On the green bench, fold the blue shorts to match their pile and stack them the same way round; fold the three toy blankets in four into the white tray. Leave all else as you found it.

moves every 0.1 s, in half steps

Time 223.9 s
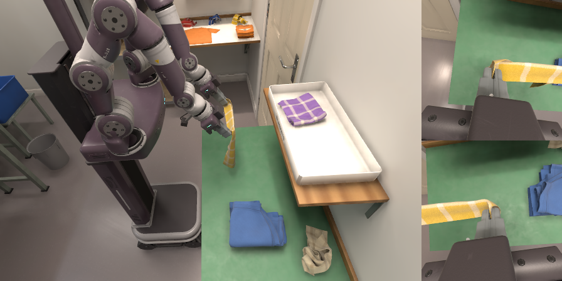C548 R507656398556583505509500400003e446545389 L506656444556583497496500400003e447545461

hold
hold
hold
hold
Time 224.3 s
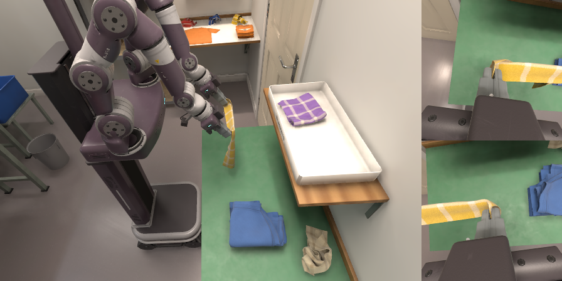C548 R507656398556583505509500400003e446545389 L506656444556583497496500400003e447545461

hold
hold
hold
hold
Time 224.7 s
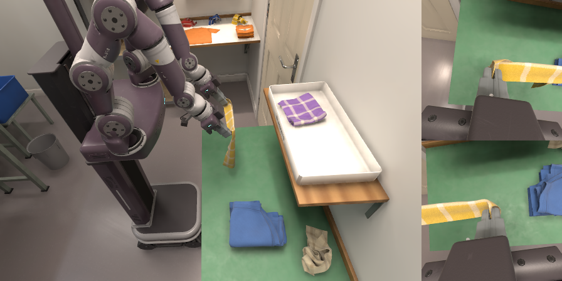C548 R507656398556583505509500400003e446545389 L506656444556583497496500400003e447545461

hold
hold
hold
hold
hold
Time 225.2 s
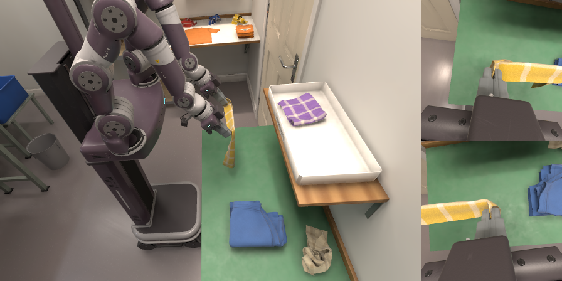C548 R507656398556583505509500400003e446545389 L506656444556583497496500400003e447545461

R498498499500488500500
R501498498498474499500
R499498497498466499500
R499500497500466500500
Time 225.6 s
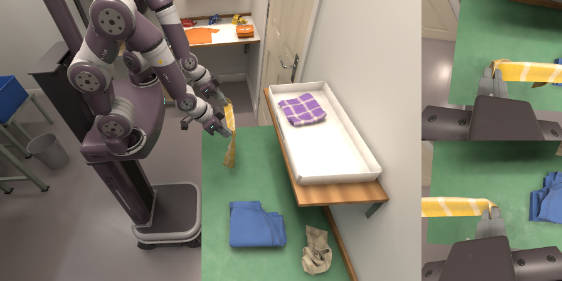C548 R507656398555583513524500403003e446545387 L506656444556583497496500400003e447545461

R499500497500466500500
R501500498500466500500
R501498498500464500500 L498498503500498500500
R499498497498464499500
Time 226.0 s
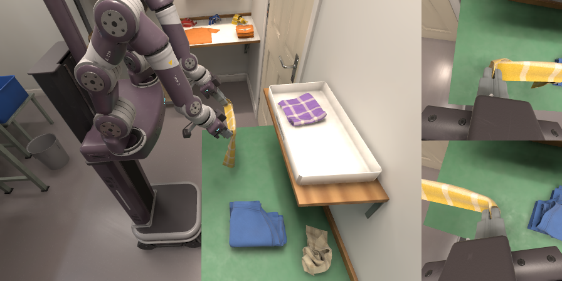C548 R508656397550583527547500412003e451545383 L506656444556583498496500400003e447545461

R499498497497466501500
R499498497499466502500
R499500497499466502500
R502500497498466499500
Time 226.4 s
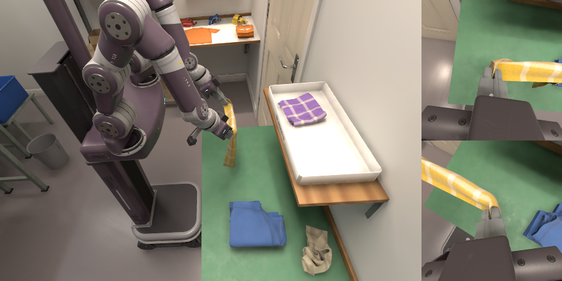C548 R508656397542583536565501424003e455545379 L506656444556583498496500400003e447545461

R502498497498466499500
R500498496498464499500
R500498496499464502500
R503498495499466502500
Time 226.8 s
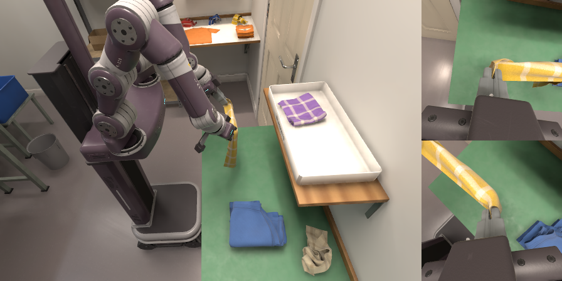C548 R508656396530583546584500445003e459547376 L506656444556583498496500400003e447545461

R504498493497466501500
R504498493498468499500
R500498496498480499500
R499498497498492499500
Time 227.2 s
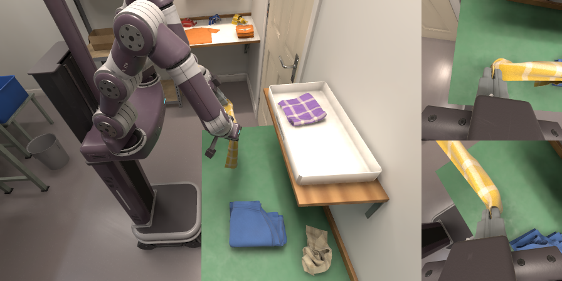C548 R509656395520583551593500463003e462549374 L506656444556583498496500400004e447545461

hold
hold
L498500503
hold
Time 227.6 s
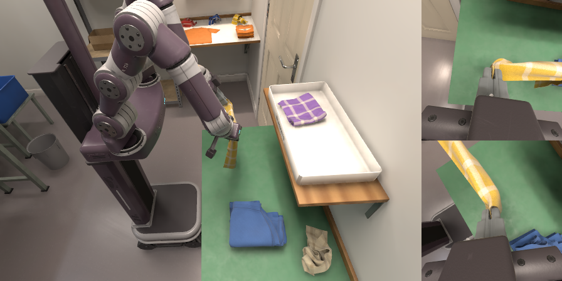C548 R509656395520583551593500464003e462549373 L506656444556583497496500400004e447545461

hold
hold
hold
hold
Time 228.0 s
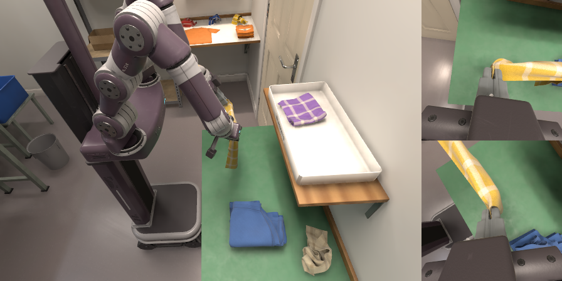C548 R509656395520583551593500464003e462549373 L506656444556583498496500400004e447545461

hold
hold
hold
hold
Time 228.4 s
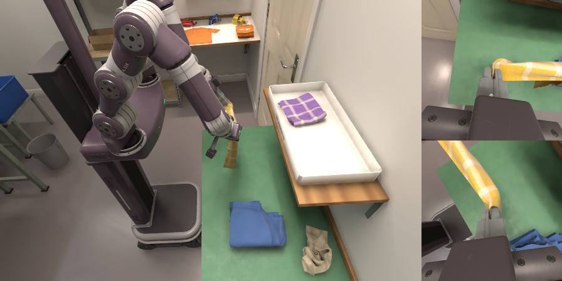C548 R509656395520583551593500464003e462549373 L506656444556583498496500400004e447545461

hold
hold
hold
hold
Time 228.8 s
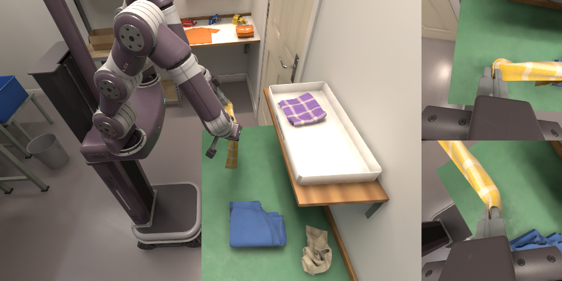C548 R509656395520583551593500464003e462549373 L506656444556583498496500400004e447545461

hold
hold
hold
hold
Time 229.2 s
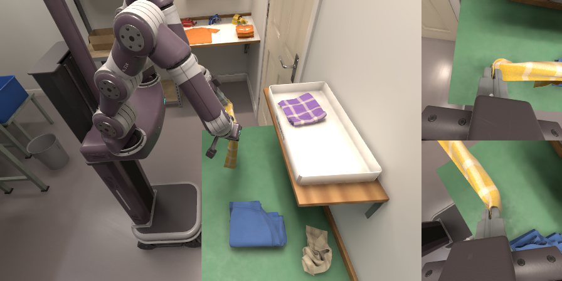C548 R509656395520583551593500464003e462549373 L506656444556583498496500400004e447545461

hold
hold
hold
hold
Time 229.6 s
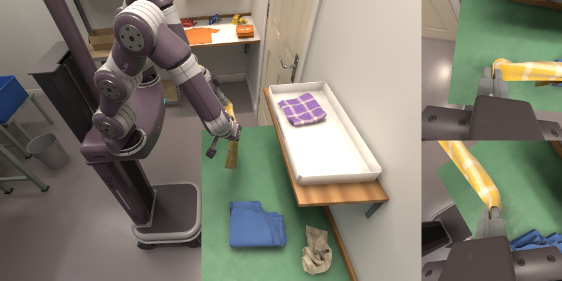C548 R509656395520583551593500464003e462549373 L506656444556583498496500400004e447545461

R485510514 L485512517
R472522528497502501500 L474524529e508510502
R470528531 L472530532e514510499
R478530529 L479530532
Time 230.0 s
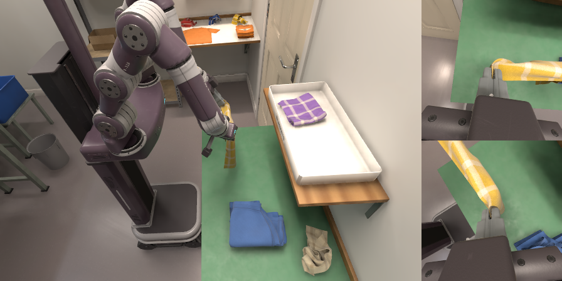C548 R505660399520584551593500463003e463549375 L503660448556583497496500400004e448547461

R487532525497502501500 L488532528
R493532524 L495532525
R502532520497502501500 L503534523
R512534519498504499500 L511534521
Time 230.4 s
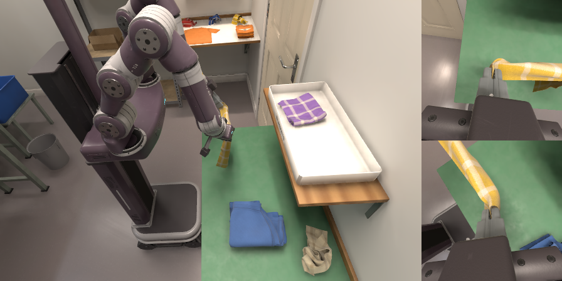C548 R504667404520585549592501462003e468553378 L502667452556583497496499400004e454551461

R520534514498506499500 L520534517503500499500
R525532508500506500500 L527534514
R531530502500506500500 L531530507
R533528499 L533526503
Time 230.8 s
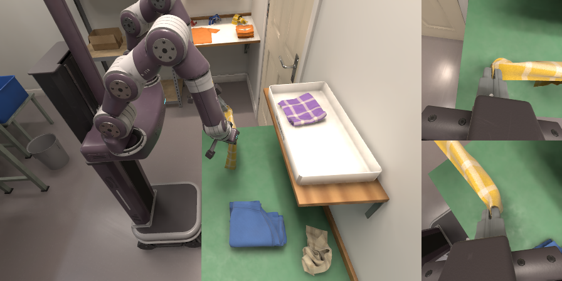C548 R509673406521585549591501459003e475559379 L506673455556583498496500400004e462558461

R534524497499504497500 L534524502
R536524498499506497500 L535524500
R536524498498506499500 L535526500
R536524498 L537526501
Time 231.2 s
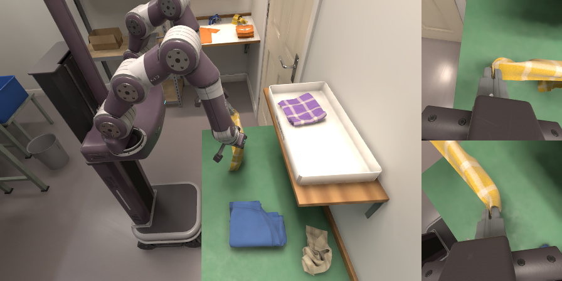C548 R517680406523585548590501456003e480565379 L515679454556583498496500400004e469563460

R537526496498504499500 L537526501
R535528495498506499500 L535526500
R533528496 L533526499
R533528496498504499500 L531528499
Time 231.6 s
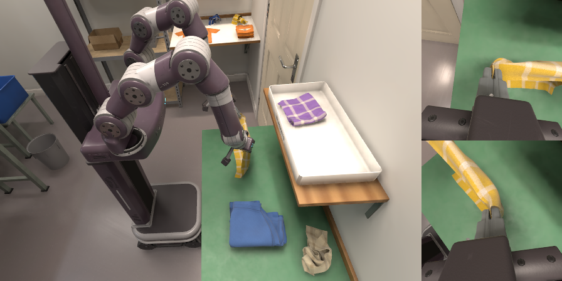C548 R524685406524585547589501454003e485572379 L522685454556583498496500400004e475569460

R533528496498506499500 L531528499
R533528496 L531528499
R531530495498504499500 L532530501
R531530495499506497500 L531530499
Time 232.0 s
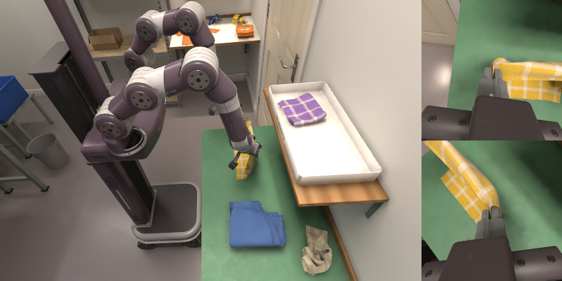C548 R532692405525585546587501451003e490579379 L529692453556583498496500400004e480576459

R531530495 L531530499
R529528494500504500500 L527528497
R518518497500504500500 L517518499
L506506501
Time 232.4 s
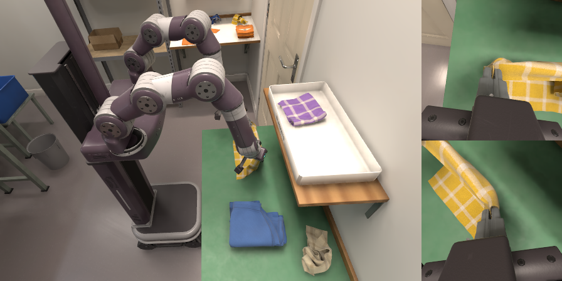C548 R537698404526585546586501449003e493585379 L535698453556583498496500400004e484583459

hold
R498496499
R498498499498500499500
hold
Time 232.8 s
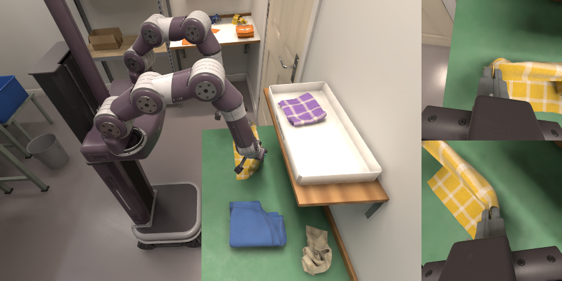C548 R537698404527584546586501448003e493585379 L535698453556583498496500400004e484583459

hold
hold
hold
hold
R498500496497514498500 L495500497497500501500
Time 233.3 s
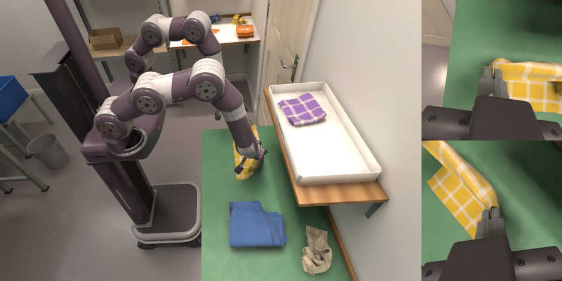C548 R537698404528584546585500448003e493585379 L535698453556583498496500400004e484583459

R492504493493528496500 L492504493495502501500
R488506493493534496500 L491506492493504500500
R485508494493534496500 L491506492493504500500
R486508492493534496500 L491508492493504503500
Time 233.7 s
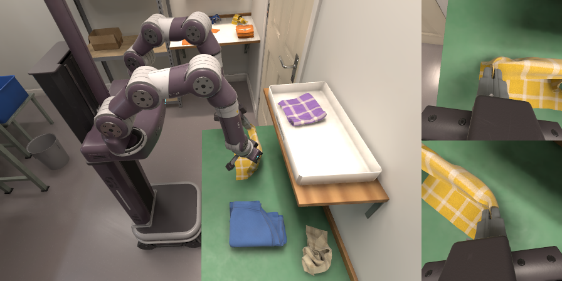C548 R535700403539585534571495429003e491584382 L533699450555583492494495400003e484584459

R486508492493534496500 L491508492493504503500
R489508491492536493500 L491508492492504502500
R488508493491536495500 L491508492492504502500
R486508492493534496500 L491508492492504502500
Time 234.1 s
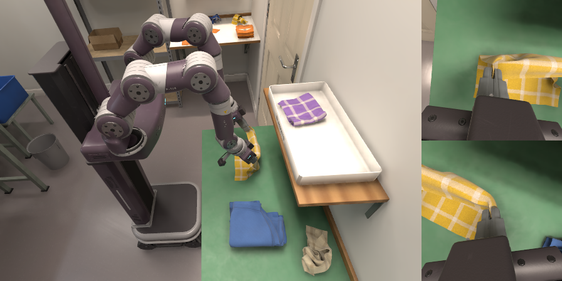C548 R533702402548585521554490416003e488585388 L532701449553584487491490401003e485585460

R485510491493534496500 L491508492493504500500
R485510491491536495500 L489510491492504502500
R485510491490536497500 L489510491493504503500
R483510493488534500500 L489510491492504502500
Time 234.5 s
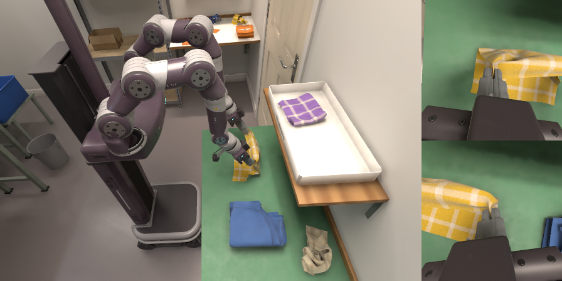C548 R530704400554584501529483406003e487587395 L530704446551584480488484402003e486587461

R483510493488534500500 L489510491491504504500
R482510492488534500500 L488512493491504504500
R482512492488534500500 L488512493491504504500
R482512492488534500500 L486512492491502504500
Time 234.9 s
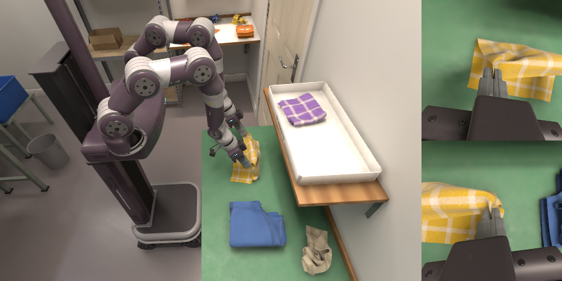C548 R527706398552584485509476403003e487589404 L528706445549583474486478403003e487590463

R482512492488534500500 L486512492491502504500
R480512490488534500500 L486514492492504502500
R479514492488534500500 L486514492492504502500
R479514492488534500500 L485514494491504504500
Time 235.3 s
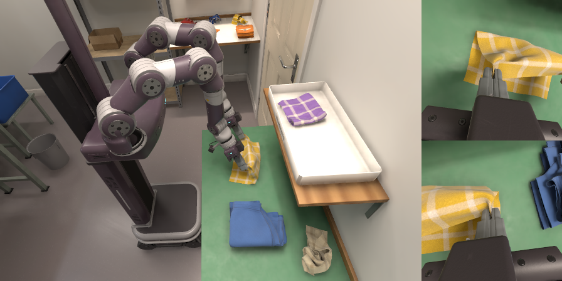C548 R523710397545582464484468407003e487593412 L525710442546582467485470406003e488593464

R479514492490532501500 L485512494491504504500
R484508495493522500500 L489508496
hold
hold
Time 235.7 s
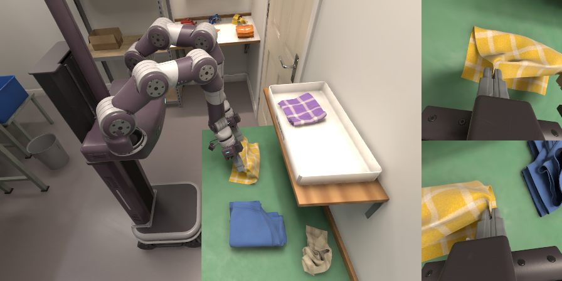C548 R521711396539580455473464411003e487597417 L524711442544582463484467407003e489595465

hold
R499498497
hold
R492502498499504502500 L500500500500502500500
R479506499499508502500 L500506500501508503500
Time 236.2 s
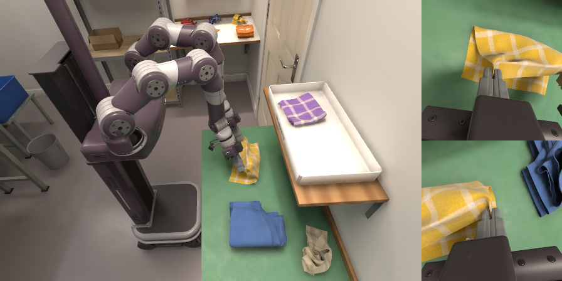C548 R521712396539580455472464411003e487597417 L524711442544582463483467407003e489595465

R470510499498514503500 L500512500501514503500
R469514501498516503500 L502514501501518503500
R475516504498516503500 L501514503501518503500
R482514503497514505500 L501514503501516503500
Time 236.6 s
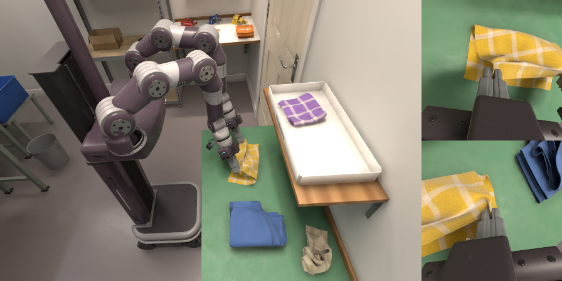C548 R515714397532581451464462415003e486599420 L524715441537583458473466410003e491598467

R486514504497514505500 L500514504502514504500
R490516508496512502500 L502516508502510504500
R495518513496510502500 L504518514502508501500
R495520516495508504500 L503520518502506501500
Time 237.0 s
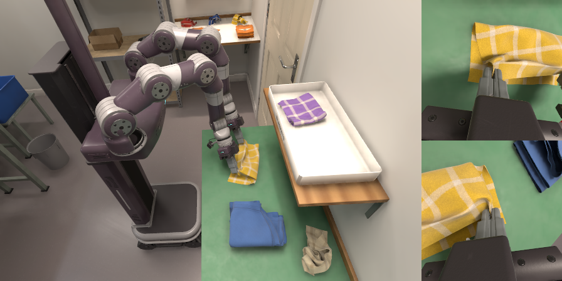C548 R514718398526580446458459419003e486603423 L525718443532584456467466412003e493601470

R496516514498508503500 L503514518502506501500
R496508507499504502500 L501508510
hold
hold
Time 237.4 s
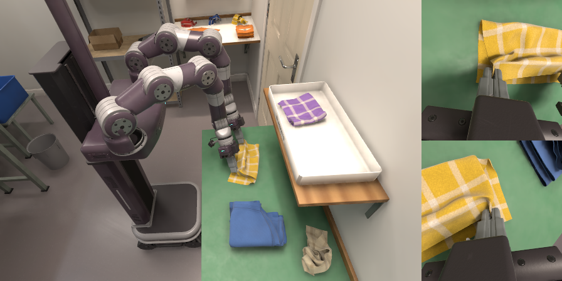C548 R513720401523580445456458421003e486606425 L525721445530584455465466413004e494604472

hold
hold
hold
R489504503 L489504503505498499500
